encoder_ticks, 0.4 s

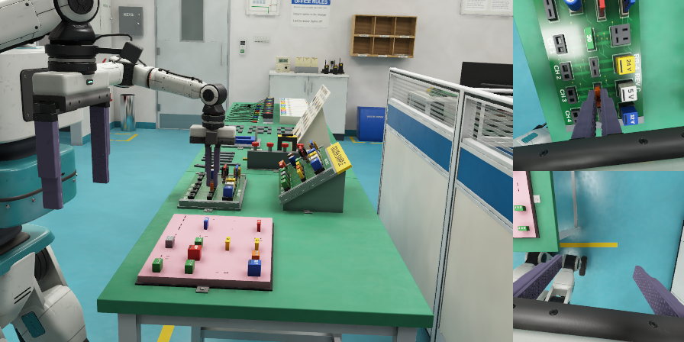R joints 111 66 -82 117 -69 110 -126, 358 -303 1061, 0 0 -100, 0 -100 0, 128. L joints 64 95 -73 106 89 -81 -69, 337 508 859, -1 0 -100, 99 16 -1, 8. Torso joints 333. Base. Camera 753 -1013 1280, -18 96 -24, 98 19 3
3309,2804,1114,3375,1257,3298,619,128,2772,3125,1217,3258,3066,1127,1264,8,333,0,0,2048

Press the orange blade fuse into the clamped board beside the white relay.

3310,2794,1113,3368,1258,3300,622,128,2755,3117,1197,3247,3059,1159,1260,0,332,0,0,2048
